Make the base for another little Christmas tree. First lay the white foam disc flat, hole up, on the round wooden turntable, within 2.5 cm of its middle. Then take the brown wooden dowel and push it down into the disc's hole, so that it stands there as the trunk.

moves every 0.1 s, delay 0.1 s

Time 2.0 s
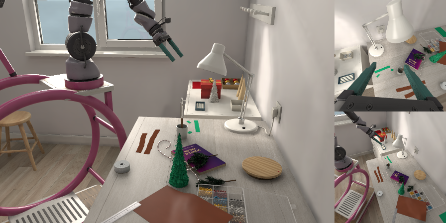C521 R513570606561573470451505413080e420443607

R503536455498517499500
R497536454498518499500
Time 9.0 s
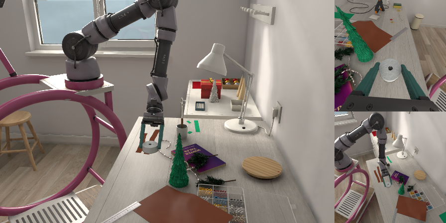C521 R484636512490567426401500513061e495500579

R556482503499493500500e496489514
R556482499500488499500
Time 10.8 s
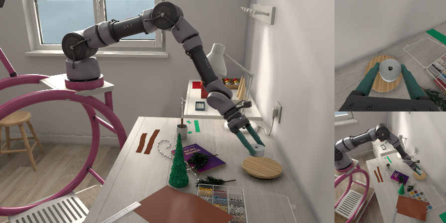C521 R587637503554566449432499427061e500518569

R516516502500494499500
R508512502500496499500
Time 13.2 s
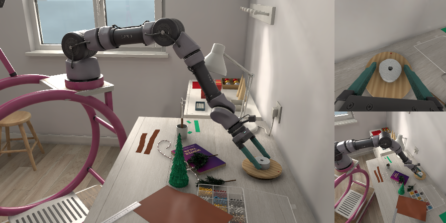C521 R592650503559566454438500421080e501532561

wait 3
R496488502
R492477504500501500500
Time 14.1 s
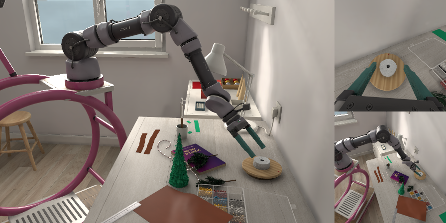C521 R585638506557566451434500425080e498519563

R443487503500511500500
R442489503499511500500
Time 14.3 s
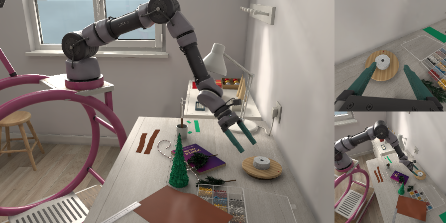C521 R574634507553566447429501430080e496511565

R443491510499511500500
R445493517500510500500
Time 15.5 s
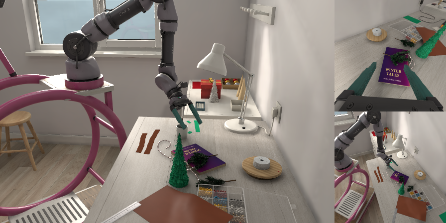C521 R526630551545564438419500441080e492492592

R481493547500496500500
R484494543499497500500
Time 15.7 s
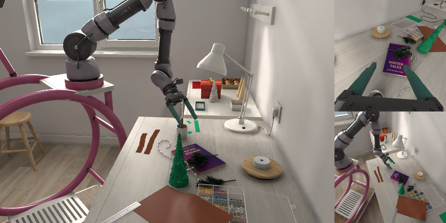C521 R523629559547564439420500439080e492491599

R487494535
R490495530
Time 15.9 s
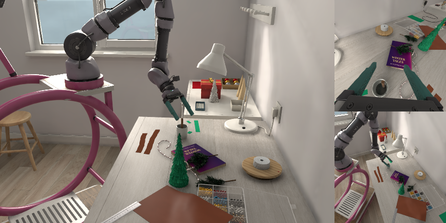C521 R519628570548564440422500437080e491490605

R492496521
R494497515
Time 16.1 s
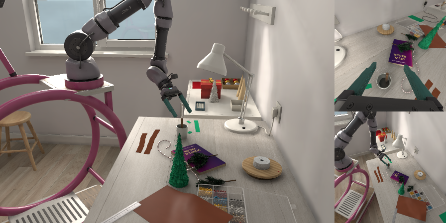C521 R517627575548564440422500437080e490489610

R496497508
R498498504
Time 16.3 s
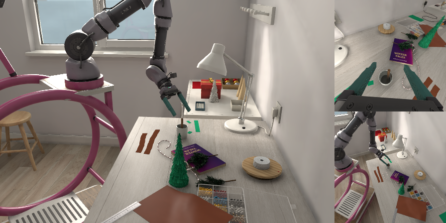C521 R517626578548564440422499437080e489489613

R498498501e500500496
hold
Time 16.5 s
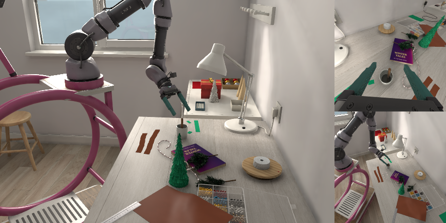C521 R516626578548564440422499437080e489489613

hold
hold
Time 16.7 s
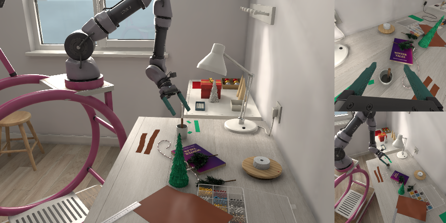C521 R516626578548564440422499437080e489489612

R501506498
R503514495500500499460
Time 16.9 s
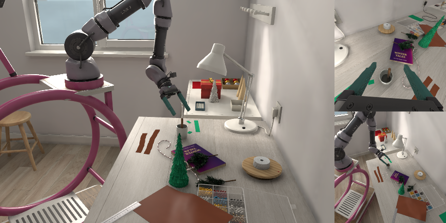C521 R516626578548564440422500437080e489489612

R504520493500500499460
R504522494500500500460
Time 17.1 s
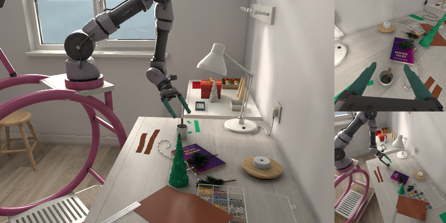C521 R517630577548563440422500437080e491492612

R502520496
R501517497500500500466
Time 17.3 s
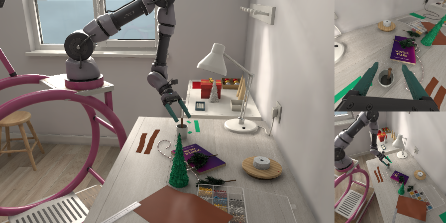C521 R518634576548563440422500437068e494497612

R500511499
R499507500
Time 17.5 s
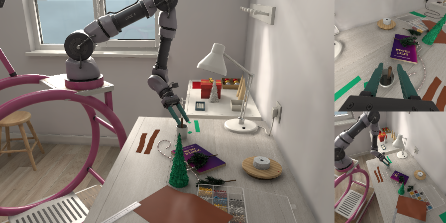C521 R519639575548563439422500438040e496501612

R498503501
R499501500
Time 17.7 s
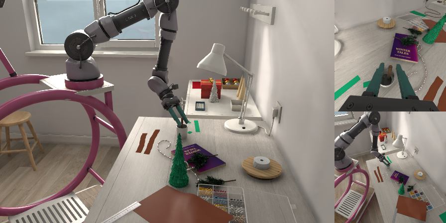C521 R519640575548563440422500437034e497503612

hold
hold
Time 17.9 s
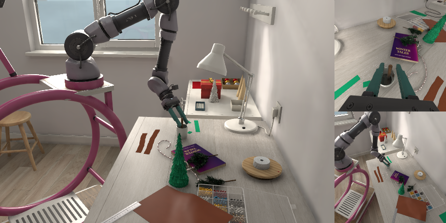C521 R519640575548564440422500437034e498503612

hold
hold
R499498500500500500466
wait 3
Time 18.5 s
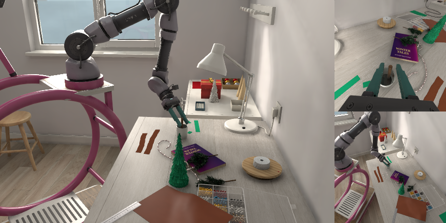C521 R519640575548564440422500437034e498503612

hold
hold
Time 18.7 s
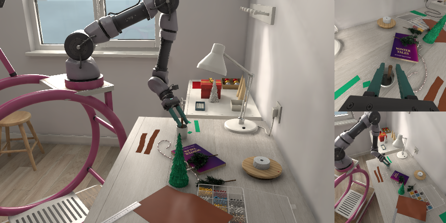C521 R519640575548564440422500437017e498503612

hold
hold
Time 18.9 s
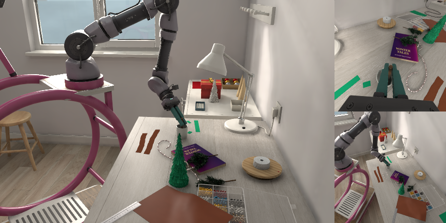C521 R519640575548564440422500437009e498503612

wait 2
R498488501
R498477500
R498465500500501500500
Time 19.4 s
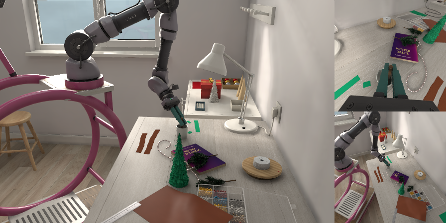C521 R519640575548564440422500437009e497502612

R499458497500502500500
R503456487500504500500e473457484
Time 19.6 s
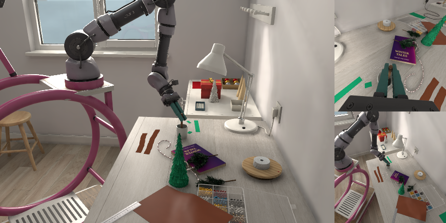C521 R519635575548564440422500437009e493495611

R507460474500505499500
R511468461500505499500
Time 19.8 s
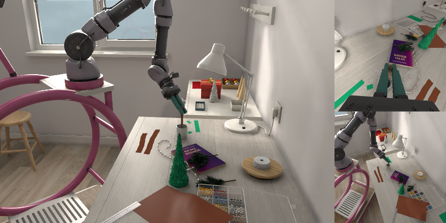C521 R519624573546564438420500440009e488486609

R513476454500505500500
R515482450500505500500
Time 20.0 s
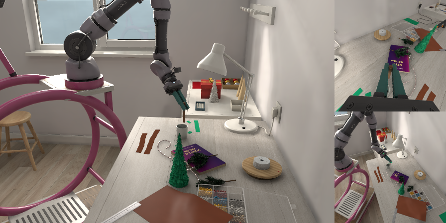C521 R521617566544564437418500442009e483480604

R515485450
R517486450500502499500
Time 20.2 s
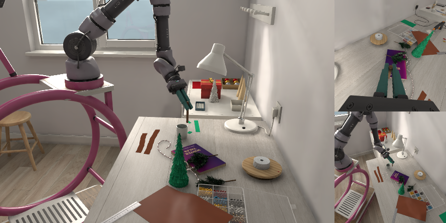C521 R525613555542564435416500445009e481477598

R519487451
R522488452500500500500e496499472
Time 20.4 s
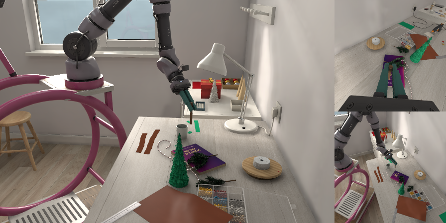C521 R528611545541564435415500447009e479475592

R524489453499498500500e497501472
R528490455500496500500
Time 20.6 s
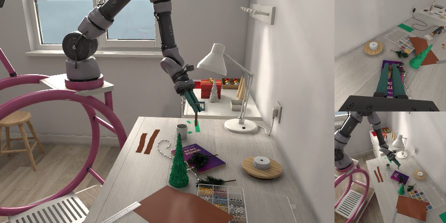C521 R532609535541564435415500447009e478475587

R531493458500494500500
R536496462500493499500
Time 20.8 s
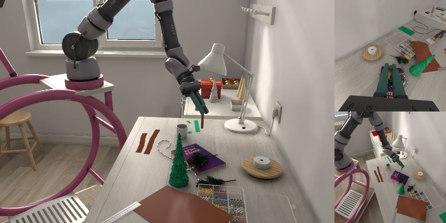C521 R538607525542564436417500445009e478476581

R541501467500492499500
R546505474500491499500
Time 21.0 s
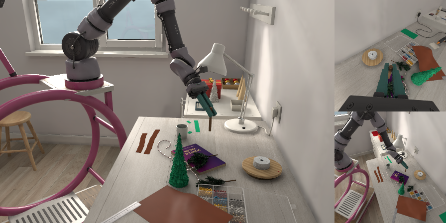C521 R546606517545564438419500441009e479478576

R549508481500490500500
R551511487500490500500
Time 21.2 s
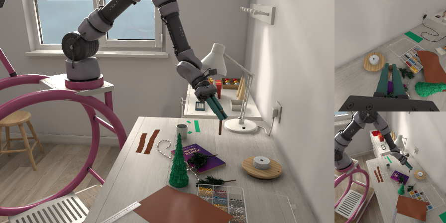C521 R555608510549564441423500436009e481482572

R551513491500490499500
R549515495500491499500
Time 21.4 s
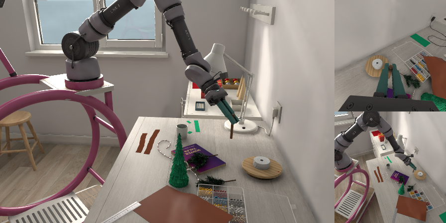C521 R566610507553564444428500431009e484488569

R545515496500492499500
R539515498500493499500
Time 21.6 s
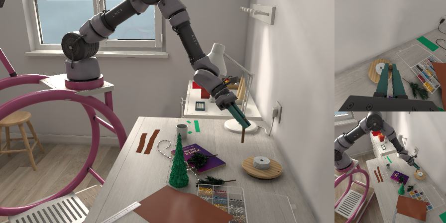C521 R576613505556564448432500427009e488495566

R532515497500495499500
R525515499500497500500
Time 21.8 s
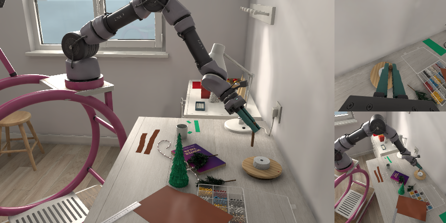C521 R585617504559564451436500423009e491501564

R519514500500498500500
R511511500
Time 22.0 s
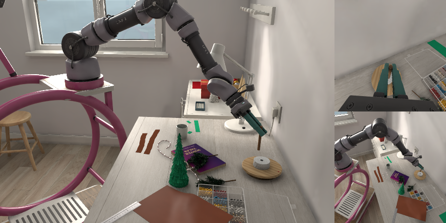C521 R590620504560564452438500422009e494507564

R505509499500499499500
R502505500
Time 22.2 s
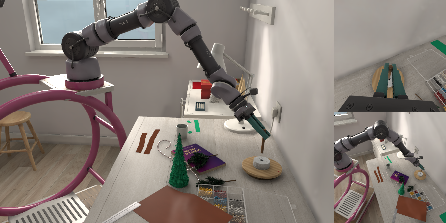C521 R593623503561564453438500421009e495511564

R500503500
hold
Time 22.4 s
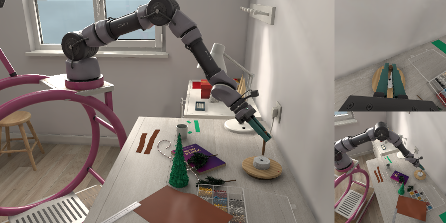C521 R594625503561564453439500421009e496513562

hold
hold
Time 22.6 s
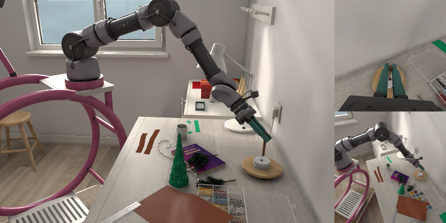C521 R594626503561564453439500421009e496513562

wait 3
R497501498
R495504496
R495506496
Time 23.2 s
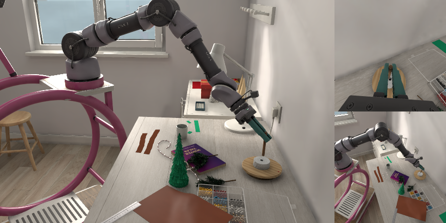C521 R594626503561563453439500421009e496513562

R497506498
R498505499
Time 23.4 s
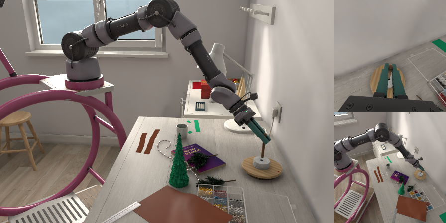C521 R593627502561564453439500421009e495514560

R498504500
R499503500
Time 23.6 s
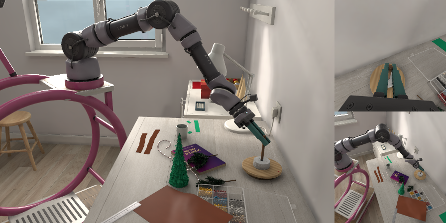C521 R593629502561564453439500421009e496515560

R499503500
R499504500
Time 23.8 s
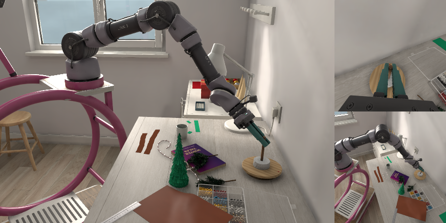C521 R593630502561564453439500421009e496516560

R498504501
R498503501
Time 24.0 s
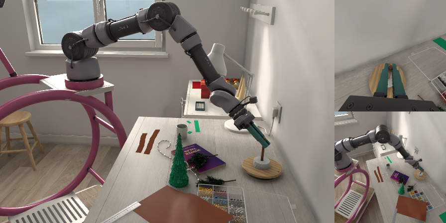C521 R593631502561564453439500421009e496517559

hold
hold
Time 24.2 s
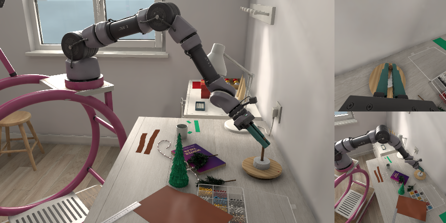C521 R593631502562563453439500421009e496517559

R498507501
R497510501
R497513502
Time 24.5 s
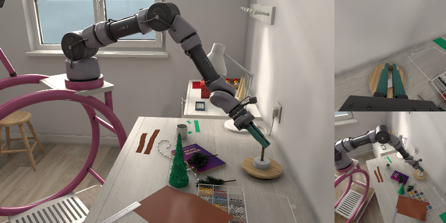C521 R593631502562563453439501421009e496517559

R497514501
R497514502
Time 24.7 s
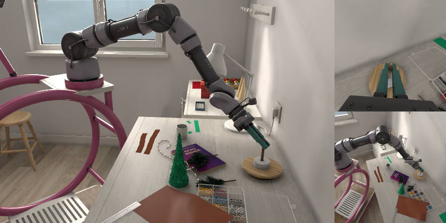C521 R593632502562563453439501421009e496518558

R497514501
R497515501
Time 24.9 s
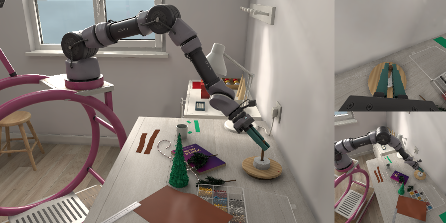C521 R593634502562563453439501421009e496519558

R497514501
hold
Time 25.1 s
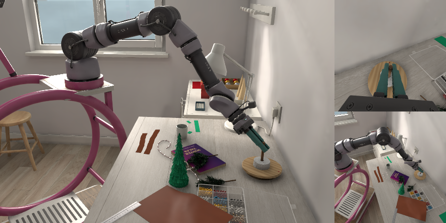C521 R593635502562562453439501421009e497521558

R497513502
hold
hold
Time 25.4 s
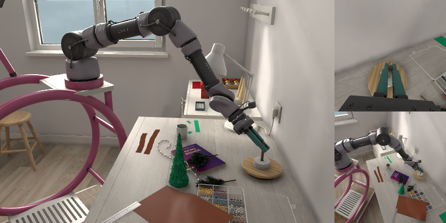C521 R593635502562562452439501421009e497521558

R497506501
R498500500501499502517
R498499500
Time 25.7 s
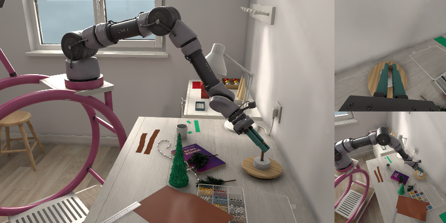C521 R593635502562562452439501421009e497521558

hold
hold
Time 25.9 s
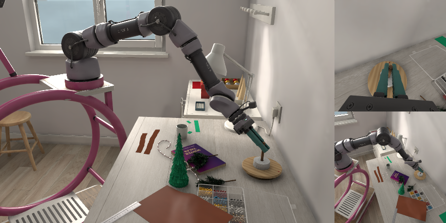C521 R593635502562563453439500420009e496520558

hold
hold
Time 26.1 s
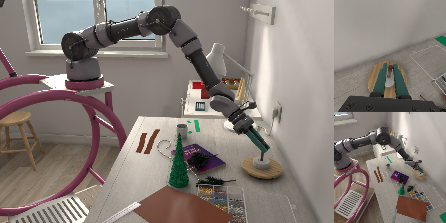C521 R593636502562564453439500420026e496520558

R498496501500501500540
R494490504500501500540
